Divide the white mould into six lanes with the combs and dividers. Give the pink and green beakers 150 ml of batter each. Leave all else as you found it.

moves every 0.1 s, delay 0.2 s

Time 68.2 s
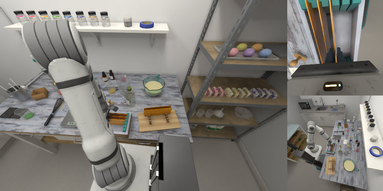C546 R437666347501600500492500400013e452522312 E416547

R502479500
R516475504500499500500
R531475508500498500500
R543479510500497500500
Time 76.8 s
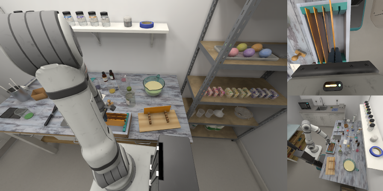C546 R436658342501600499492499400002e455517302 E416547

R500513500
R500510500
R500507500
hold
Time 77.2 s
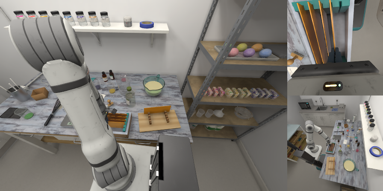C546 R437665341500600499492499400002e452520308 E416547

R500501500500500501500
hold
hold
R499502500500500501511
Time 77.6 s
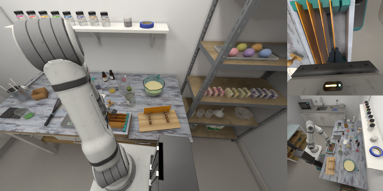C546 R437665342501600499492499400002e451520309 E416547

hold
hold
hold
R500500500
hold
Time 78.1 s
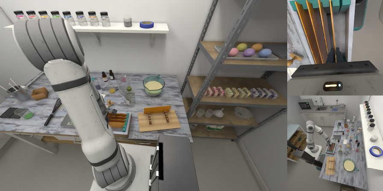C546 R436666341500600499492499400013e451521310 E416547

R500497500
R500489500
R503480500
R516475505500499499500
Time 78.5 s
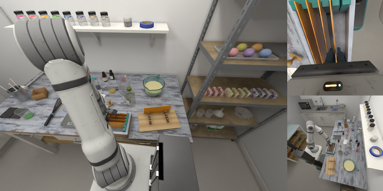C546 R436665341500600499492499400013e452520307 E416547

R530476511500498498500
R541480516500497497500
R546483517500497496500
R548485518500497496500
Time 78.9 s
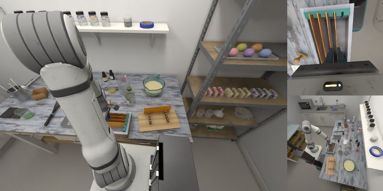C546 R445655345501600499494499400013e460516299 E416547

R548487518500497496500
R549492518500497497500
R550496518500497497500
R551499519500496496500
